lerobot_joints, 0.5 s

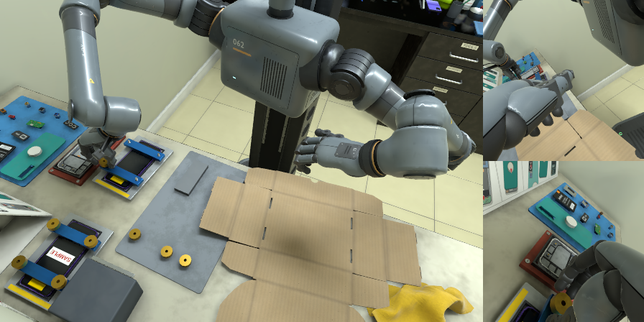R joints 105 62 -108 100 -98 92 -47, 523 -220 871, -1 0 -100, 21 -98 -1, 29, tips 17 24 123, 26 69 125, 6 70 125, -13 40 66. L joints -12 67 45 134 137 -103 -30, 296 288 1003, -20 -11 -97, -12 99 -9, 0, tips 67 -95 79, 27 -81 105, 6 -85 111, -16 -79 106. Torso joints 546. Camera 755 349 1516, -55 -33 -77, -57 82 5
{"right_j1.pos": 104.6, "right_j2.pos": 61.9, "right_j3.pos": -107.8, "right_j4.pos": 100.3, "right_j5.pos": -97.6, "right_j6.pos": 92.2, "right_j7.pos": -46.8, "right_grip.pos": 30, "right_thumb_x.pos": 16.7, "right_thumb_y.pos": 23.8, "right_thumb_z.pos": 123.3, "right_index_x.pos": 25.5, "right_index_y.pos": 69.2, "right_index_z.pos": 124.6, "right_middle_x.pos": 5.6, "right_middle_y.pos": 69.5, "right_middle_z.pos": 124.7, "right_ring_x.pos": -13.1, "right_ring_y.pos": 40.2, "right_ring_z.pos": 66.3, "left_j1.pos": -12.2, "left_j2.pos": 67.5, "left_j3.pos": 45.3, "left_j4.pos": 133.8, "left_j5.pos": 136.5, "left_j6.pos": -103.3, "left_j7.pos": -30.1, "left_grip.pos": 0, "left_thumb_x.pos": 67.2, "left_thumb_y.pos": -94.8, "left_thumb_z.pos": 79.5, "left_index_x.pos": 27.2, "left_index_y.pos": -81.1, "left_index_z.pos": 104.8, "left_middle_x.pos": 5.6, "left_middle_y.pos": -84.7, "left_middle_z.pos": 111.2, "left_ring_x.pos": -15.8, "left_ring_y.pos": -78.9, "left_ring_z.pos": 105.9, "t1.pos": 546.1}

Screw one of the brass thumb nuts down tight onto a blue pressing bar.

{"right_j1.pos": 105.1, "right_j2.pos": 83.7, "right_j3.pos": -108.9, "right_j4.pos": 118.8, "right_j5.pos": -114.4, "right_j6.pos": 58.8, "right_j7.pos": -97.9, "right_grip.pos": 29, "right_thumb_x.pos": 16.7, "right_thumb_y.pos": 25.3, "right_thumb_z.pos": 123.3, "right_index_x.pos": 25.5, "right_index_y.pos": 67.2, "right_index_z.pos": 124.6, "right_middle_x.pos": 5.6, "right_middle_y.pos": 67.5, "right_middle_z.pos": 124.7, "right_ring_x.pos": -13.3, "right_ring_y.pos": 40.2, "right_ring_z.pos": 66.0, "left_j1.pos": -12.2, "left_j2.pos": 67.5, "left_j3.pos": 45.2, "left_j4.pos": 133.7, "left_j5.pos": 136.5, "left_j6.pos": -103.3, "left_j7.pos": -30.1, "left_grip.pos": 0, "left_thumb_x.pos": 66.6, "left_thumb_y.pos": -95.1, "left_thumb_z.pos": 79.3, "left_index_x.pos": 27.7, "left_index_y.pos": -80.7, "left_index_z.pos": 105.2, "left_middle_x.pos": 5.6, "left_middle_y.pos": -84.9, "left_middle_z.pos": 111.2, "left_ring_x.pos": -15.8, "left_ring_y.pos": -79.0, "left_ring_z.pos": 105.2, "t1.pos": 546.1}
